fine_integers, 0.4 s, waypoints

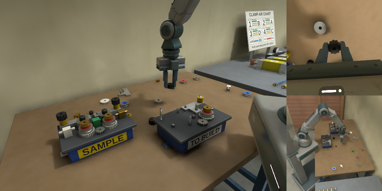R 454 -260 97, 1 0 -100, -80 -59 -1, 29. Base. Camera 299 397 359, 36 -83 -42, -92 -38 -5
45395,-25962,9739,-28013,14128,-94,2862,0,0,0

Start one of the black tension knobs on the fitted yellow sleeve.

35312,-20118,12583,-30251,8518,-16,144,-2,0,5
